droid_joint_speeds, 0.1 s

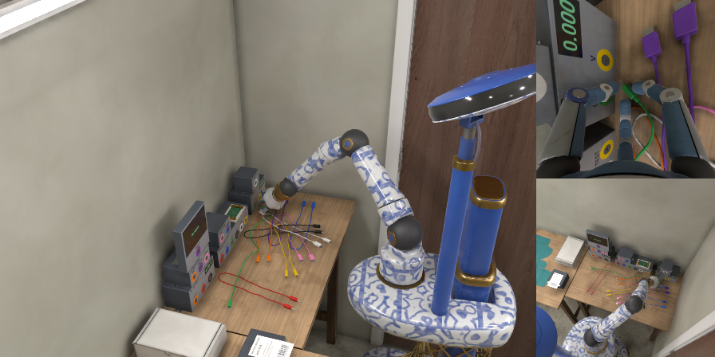R joints 51 48 29 100 68 -26 109, 604 -354 865, 50 -47 -73, -52 51 -69, 23, tips 0 -19 146, 17 10 146, -17 10 146. Torso joints 507. Base. Camera 140 1453 2189, 20 -82 -54, -98 -21 -4

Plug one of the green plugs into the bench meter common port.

[0.00, 0.05, 0.00, -0.02, -0.08, -0.02, 0.06, 0.84, 0.000, 0.000, 0.000, 0.000, 0.000, 0.000, 0.000, 0.000, 0.000, 0.000, 0.000, 0.000, 0.00]
